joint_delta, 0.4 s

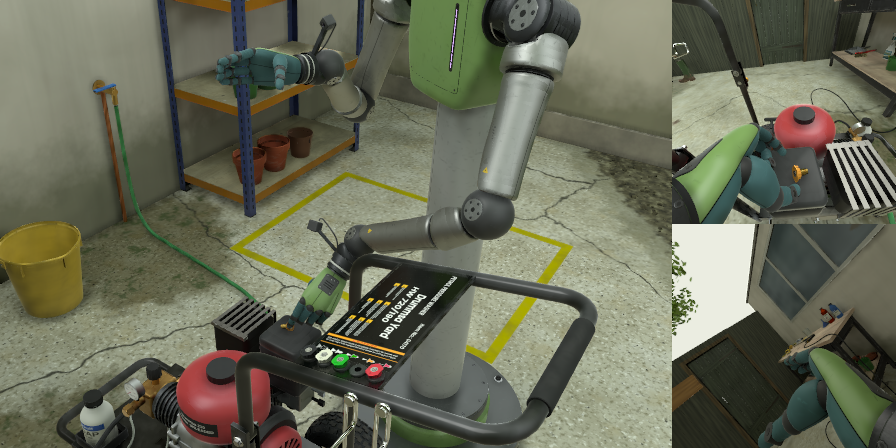R joints 10 16 -35 131 -33 -44 120, 511 -26 1132, 65 76 -1, 73 -63 25, 96, tips 15 -12 123, 21 106 124, 4 106 125, -13 107 122, -28 104 102. L joints 26 21 -85 75 -21 -61 148, 466 67 601, 34 -37 -87, -73 -68 1, 29, tips 15 -16 124, 15 -77 126, 6 -44 74, -10 -41 66, -21 -39 59. Camera 908 1115 1544, -39 -76 -53, -89 45 2

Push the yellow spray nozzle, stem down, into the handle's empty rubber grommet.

L418515569465276613683499t500500500i500500500m500500500r500500500l499500499
